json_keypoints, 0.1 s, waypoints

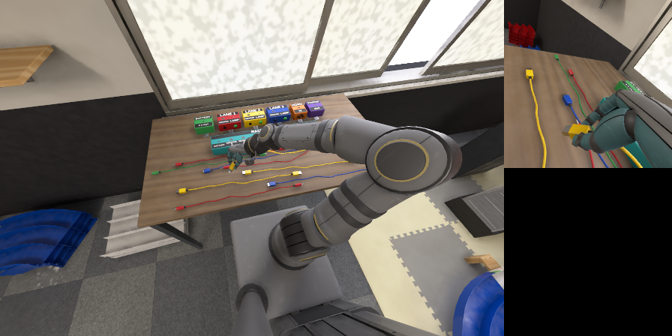R 367 138 85, -19 27 -94, 79 61 2, 4, tips 12 29 106, 13 53 107, 5 38 53. Base. Camera 7 144 626, 52 -11 -85, -21 -98 0
{"arm": {"points": [389.5, 105.2, 198.2, 357.8, 130.5, 84.7, 376.4, 145.0, 85.1], "thumb": [12.4, 28.9, 105.5], "index": [12.7, 52.5, 106.5], "middle": [5.3, 37.6, 52.9]}, "base": [0.0, 0.0, 0.000]}

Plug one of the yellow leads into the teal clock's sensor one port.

{"arm": {"points": [368.2, 154.9, 212.4, 361.2, 153.3, 92.2, 372.9, 169.5, 93.0], "thumb": [13.7, 40.3, 102.3], "index": [14.4, 40.9, 103.3], "middle": [5.3, 37.7, 52.8]}, "base": [-0.2, 0.5, 0.000]}
